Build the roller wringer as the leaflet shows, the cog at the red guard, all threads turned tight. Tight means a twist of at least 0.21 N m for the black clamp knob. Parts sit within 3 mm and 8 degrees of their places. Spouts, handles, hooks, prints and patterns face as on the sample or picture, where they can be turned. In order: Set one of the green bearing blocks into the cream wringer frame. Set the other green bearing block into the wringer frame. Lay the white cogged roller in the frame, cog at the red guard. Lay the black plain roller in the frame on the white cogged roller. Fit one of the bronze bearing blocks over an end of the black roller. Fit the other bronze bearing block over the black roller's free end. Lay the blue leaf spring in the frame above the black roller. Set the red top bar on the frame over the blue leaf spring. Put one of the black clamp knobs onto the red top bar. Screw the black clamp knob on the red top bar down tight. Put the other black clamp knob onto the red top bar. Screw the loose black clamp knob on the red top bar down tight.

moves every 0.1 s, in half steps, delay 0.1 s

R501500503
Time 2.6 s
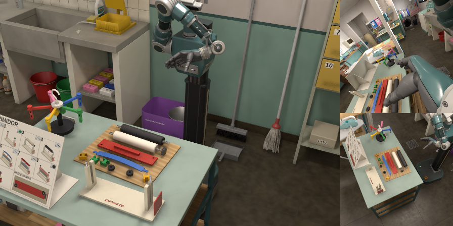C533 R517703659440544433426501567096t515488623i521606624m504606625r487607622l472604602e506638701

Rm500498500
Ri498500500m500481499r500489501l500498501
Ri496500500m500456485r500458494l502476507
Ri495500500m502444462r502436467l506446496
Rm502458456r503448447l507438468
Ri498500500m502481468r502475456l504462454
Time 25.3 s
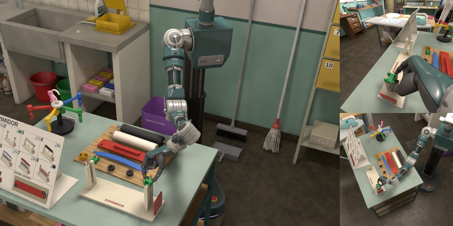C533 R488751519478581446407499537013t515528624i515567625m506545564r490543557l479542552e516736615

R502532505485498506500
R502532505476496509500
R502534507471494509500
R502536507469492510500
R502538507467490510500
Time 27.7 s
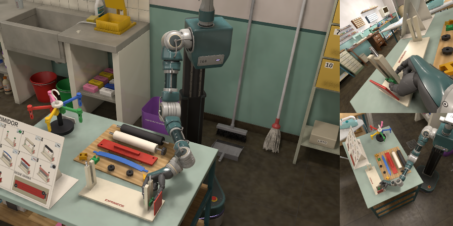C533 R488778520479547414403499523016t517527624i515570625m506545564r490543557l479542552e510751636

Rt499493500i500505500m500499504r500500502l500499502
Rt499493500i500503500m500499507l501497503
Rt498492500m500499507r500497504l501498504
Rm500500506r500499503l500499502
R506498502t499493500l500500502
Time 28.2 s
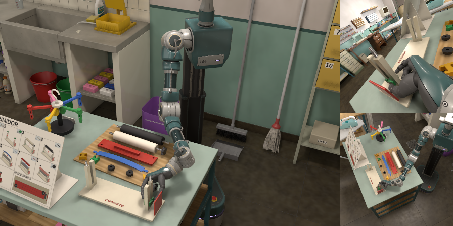C533 R487778520479547414403499523022t516522624i515574625m506543570r490542560l479539555e509751636

Rt499493500r500500502l500500502
R508494509m500500501r500500502
R510486520r500500502l500500502
R506478532t500495500r500500502
R498470542501502498500r500500502l500500502
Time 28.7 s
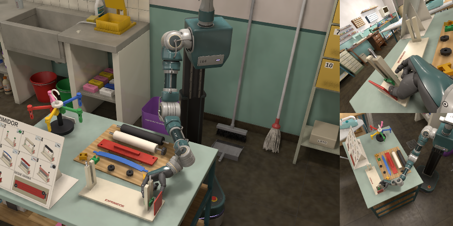C533 R488777522480548414403500523026t514518624i515574625m506543574r490541564l478539558e509753638

R481470555499504496500t501500500l501500501
R461474569496504494500t501504500r500499501e459518558
R444482576496502494500e443516567
R435492577496502494500e446514572
R432498576496504494500t500502500e452510572
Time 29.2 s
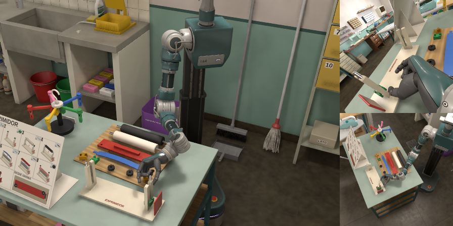C533 R481771537480547414403504525027t515517624i515574625m506543574r490540566l479539560e502758652

R428500575498506495500
R426502574504506495500
R425504571508506494500
R425504570512506496500e457492553
R425506570516508495500e455488546
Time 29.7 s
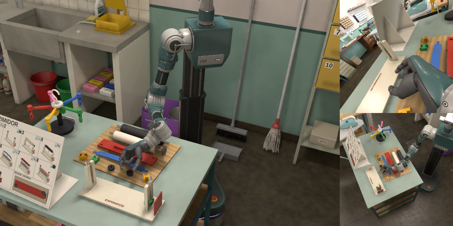C533 R461771557479549416405509529025t515519624i515574625m506543574r490540566l479539559e490759671

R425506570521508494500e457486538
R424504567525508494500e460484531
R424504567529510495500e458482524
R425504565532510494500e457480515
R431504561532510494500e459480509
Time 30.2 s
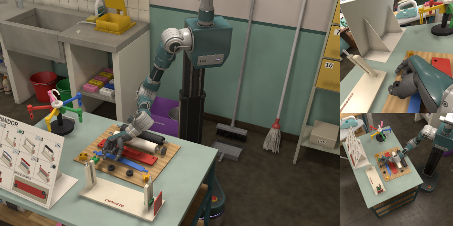C533 R440773576476567430408507538025t515519624i515574625m506543574r490540566l479539559e479755681

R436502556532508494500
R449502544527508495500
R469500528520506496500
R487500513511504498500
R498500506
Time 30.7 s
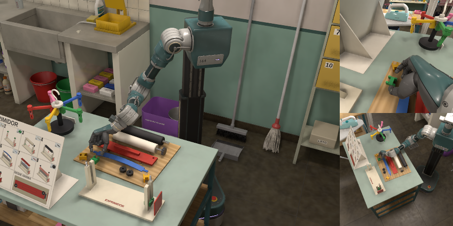C533 R424775589476584451411501545025t515519624i515574625m506543574r490540566l479539559e470751682

hold
hold
R502508501500502500500
R503520499
R503528499500502500500
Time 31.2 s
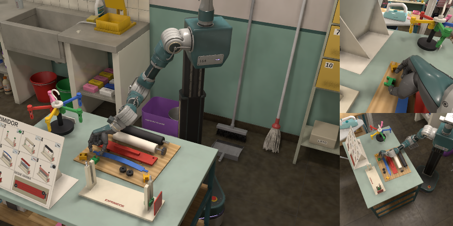C533 R424776590476585453412500547025t515519624i515574625m506543574r490540566l479539559e470751682

R504530501
R503526503e503502503
R501520503e499500502
R501510503e498500499
R502502501
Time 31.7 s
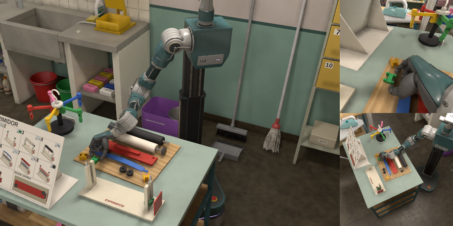C533 R424783590475585453412500547025t515519624i515574625m506543574r490540566l479539559e472752682

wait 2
Rt500502500i500497500
Rt500504500i500495500
Rt500504500i500495500
Rt500504500i500495500
Rt500504500i500495500
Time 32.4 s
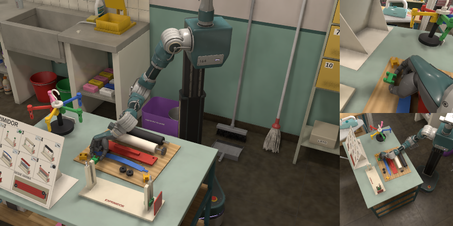C533 R424783590475585453412500547019t515523624i515570625m506543574r490540566l479539559e472752682

Ri500495500
Rt500504500i500495500
Rt500499500i500499500
Rt500504499i500495498
Rt500508498i501491497m500500497r500500497l500500498
Rt501512497i502489497
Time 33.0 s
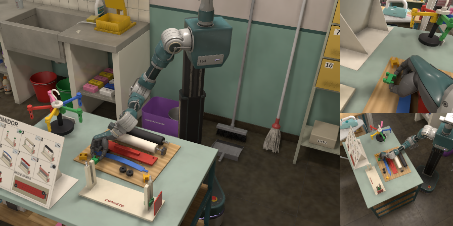C533 R424783590475585453412500547015t515525624i515565626m506543574r490540566l479539559e472752682

Rm500500497r500500497l501500497
Rm500500497r500500497
Ri501490497m500500497l501501498
Rm500500497r500500497l500500498
R501496503
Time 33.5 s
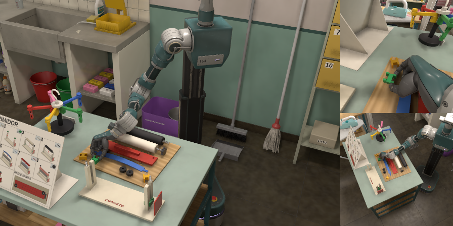C533 R424783590475585453412500547013t515526624i516565625m506544569r490540561l479540556e472752682

R501484503m500500497r500501497l500500498
R502468501498500499500
R501450496498498499500m500500497r500501498l500501498
R499436489496496501500e478488490
R497428472494490500500m500501498r500501498l500501498e473482480
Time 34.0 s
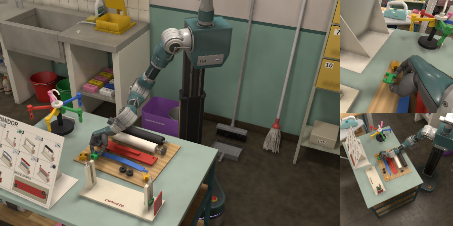C533 R424775589476584452411501546013t515526624i516564625m506544565r490541558l478540553e471751681

R497424454492486497500e472482465
R499426441492486497500e473482450
R500430432494488500500m500501499r499502499l500501499e475480437
R504434425e480476423
R507438424e484472412
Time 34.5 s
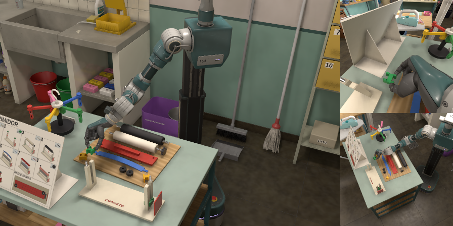C533 R423756574482581445407505536014t515526624i516564625m506545563r490542556l478542551e464746671

R510440421502504501500e491466402
R512444422506508502500e500462394
R514452429507510504500e506462403
R513466443505508504500
R508486465504506501500
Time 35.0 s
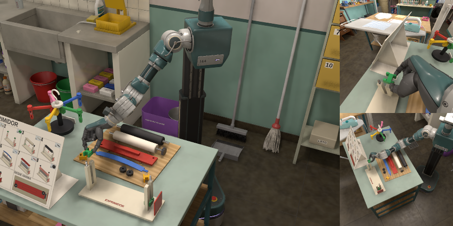C533 R426743553478583449409501542014t515526624i516564625m506545562r490543556l478542551e463737644

R505504485
R503506497
hold
R503500503
hold
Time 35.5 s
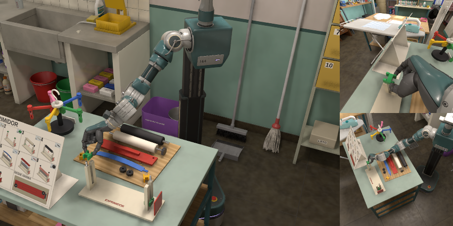C533 R427743549477584451410501544014t515526624i516564625m506545562r490543556l478542551e465735638

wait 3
R501496504
hold
R501498503
hold
hold
R502504501
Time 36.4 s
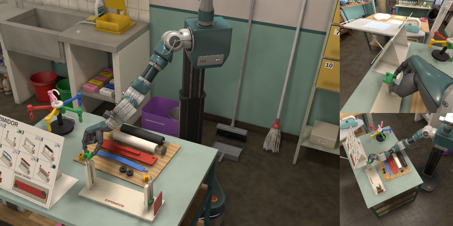C533 R427743549477584451410501544014t515526624i516564625m506545562r490543556l478542551e465735638

R501514498500498500500
R501522498500496500500
R501526503
R503526503
R503522503
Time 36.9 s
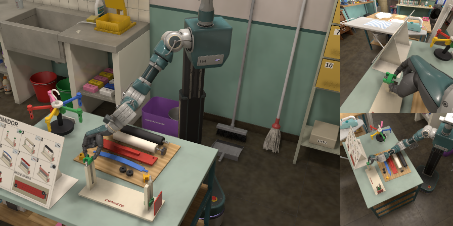C533 R426748548478584450409501542014t515526624i516564625m506545562r490543556l478542551e465737639

R501522503
R501528503
R501534503
R501536503
R502538505
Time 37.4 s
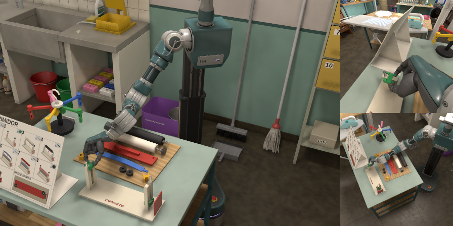C533 R426756548478584450409501542014t515526624i516564625m506545562r490543556l478542551e467739641

R501540503
R501538503
R503538503
R503538503
R501538504
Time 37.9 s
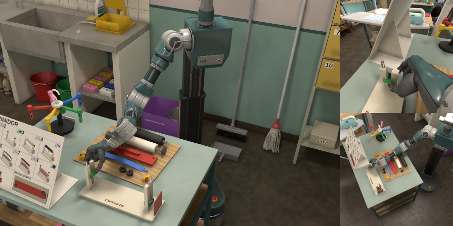C533 R427768549478584450409501542014t515526624i516564625m506545562r490543556l478542551e470742643

R501534503
R503530503
R503524503
R501520503
R501512503
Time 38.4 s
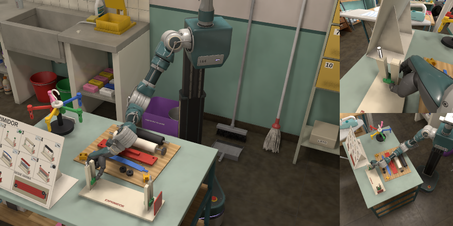C533 R426777549478584450409501542014t515526624i516564625m506545562r490543556l478542551e472744644

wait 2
Rt500505499i500495499
Rt499500500i499500500
Rt500499500i500501500
Rt500498500i500502500
Rt500498500i501502500
Rt500497500i500503500
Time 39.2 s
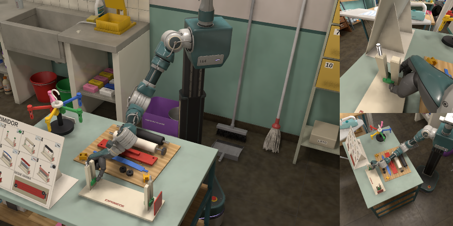C533 R426778549478584451409501542017t515524624i515566625m506545562r490543556l478542551e472744644

Ri500504500m500499502r500499501l500499501
Ri500504500m500499505r500499502
Ri500503500m500499506r500498506l501498505
Rm500500506r500499504l501499503
R504494508m500500506r501497504l501499506
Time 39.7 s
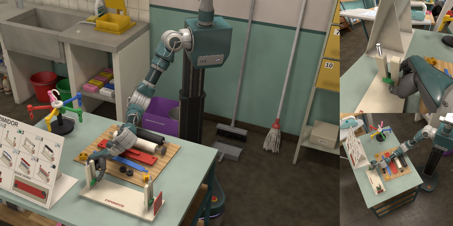C533 R426778549478584450409501542021t515522624i516571625m506544568r490541559l478540554e472744644

R509490518m500499505r500499505
R512486525l501499504
R512486525m500500502l500500502
R509490518r500500502
R505496510r500500501
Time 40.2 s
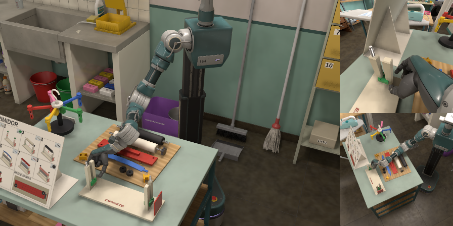C533 R429775553478584450409501542022t515521624i516572625m507543574r490540565l478539559e472746648

hold
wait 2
Rt500496501i500505501m499500504r500500501
Rt499486502i501513502m499501520r500499514l501498505
Rt500475501i503525501m498522542r498511539l501500526
Rt500473498i504527498m498555545r497544553l497523546
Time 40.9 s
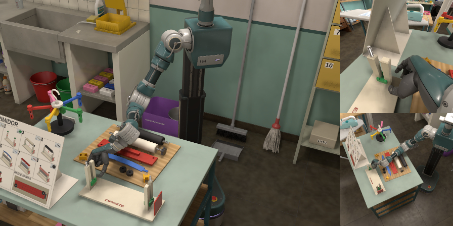C533 R429775554478584450409501542029t515517625i516578626m506543580r490539569l478539560e471746649

Rt500479497i504518497m499554530r497561541l492559539
Ri503510497m500537509r499551517l492563517
Rt500495499i502504499m500518500r501529501l496539499
Rr501513498l500513495
R501496503t500503501i500493502m500497500r500500499l501492503
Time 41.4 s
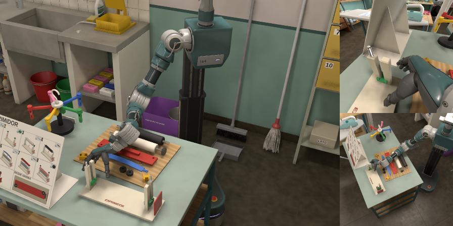C533 R429775554478584450409501542096t515488623i521606624m504601626r487600623l471599605e471746649

R501490503500496500500t500508502i500488502m500489500r500491499l501489504
R501480503500490500500t500511501i500488501m500489500r500490499l500488503
R500470506499484497500t500512501i500490500m500489500r500489500l499496500
R499458510499478497500t500510500i500491500m500488500r500488500l499501499
R499446515499472496500t500510500i500490500m500488500r500488500e459484533
